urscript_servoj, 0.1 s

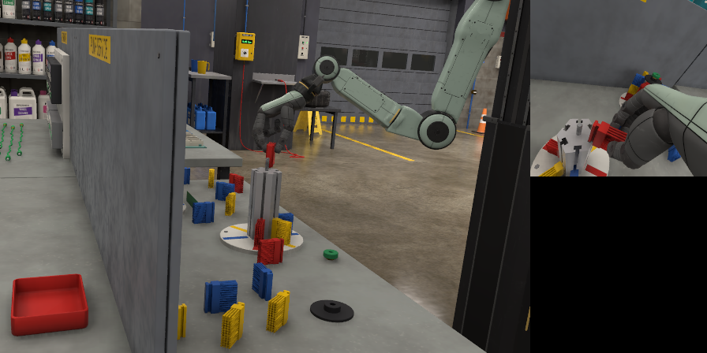R joints 26 7 113 13 -82 8, 590 -154 244, 12 25 -96, 90 -44 0, 14, tips 19 39 148, 31 71 150, 9 72 150, -14 51 67. Torso joints 785. Base. Camera 1093 1260 510, -32 -92 -23, -95 31 7
servoj([0.4503, 0.1258, 1.9715, 0.2276, -1.4333, 0.1459])
rq_move(225)
set_thumb([0.019, 0.039, 0.148])
set_index([0.031, 0.071, 0.150])
set_middle([0.009, 0.072, 0.150])
set_ring([-0.014, 0.051, 0.067])
set_torso([0.785])
set_base([0.000, 0.000, 0.0000])

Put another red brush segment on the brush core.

servoj([0.4506, 0.1212, 1.9619, 0.2280, -1.4203, 0.1436])
rq_move(255)
set_thumb([0.021, 0.056, 0.143])
set_index([0.029, 0.063, 0.147])
set_middle([0.008, 0.063, 0.146])
set_ring([-0.014, 0.050, 0.068])
